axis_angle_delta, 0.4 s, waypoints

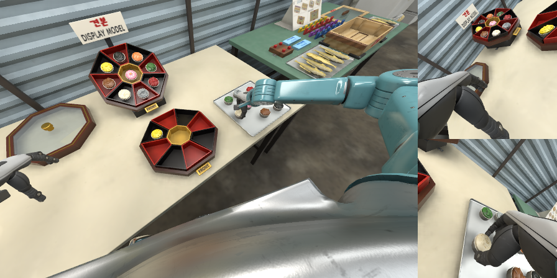R 521 -309 30, 0 0 -100, 98 -18 0, 26, tips 15 18 124, 15 74 125, 6 44 69. L 407 391 102, 0 0 -100, -100 5 0, 96, tips 15 12 123, 21 -105 124, 4 -105 125. Base. Head -19 57. Camera 124 -22 529, 51 -17 -84, -32 -95 0

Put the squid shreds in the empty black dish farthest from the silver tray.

right position: -0.1 0.2 3.2; gripper: 1.1; thumb: 0.1 1.1 -0.2; index: 0.1 -1.1 -0.2; middle: 0.0 0.0 -0.4
left position: 0.0 0.0 0.0; thumb: 0.0 0.0 0.0; index: 0.0 0.0 0.0; middle: 0.0 0.0 0.0
head: 0.1 0.0
